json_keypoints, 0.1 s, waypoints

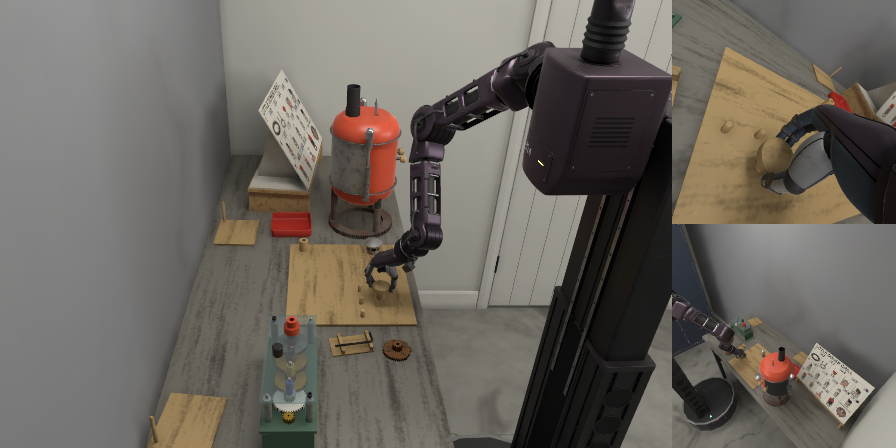R 338 -251 68, 0 0 -100, 85 -53 0, 39, tips 13 11 105, 20 63 105, 5 63 105, -9 34 48, -18 35 43. Base. Camera 552 928 983, -7 -85 -52, -100 6 3
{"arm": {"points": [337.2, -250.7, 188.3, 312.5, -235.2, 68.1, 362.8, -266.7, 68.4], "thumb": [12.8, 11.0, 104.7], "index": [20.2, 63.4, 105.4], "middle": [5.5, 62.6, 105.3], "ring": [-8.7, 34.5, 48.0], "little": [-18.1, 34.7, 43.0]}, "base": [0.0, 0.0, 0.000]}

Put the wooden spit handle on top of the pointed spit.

{"arm": {"points": [338.2, -251.6, 190.6, 318.8, -239.2, 70.7, 356.8, -263.4, 70.5], "thumb": [13.8, 26.4, 102.7], "index": [19.1, 56.0, 104.2], "middle": [5.4, 54.2, 103.2], "ring": [-8.9, 34.6, 48.0], "little": [-17.5, 33.9, 43.5]}, "base": [0.5, -0.3, 0.000]}
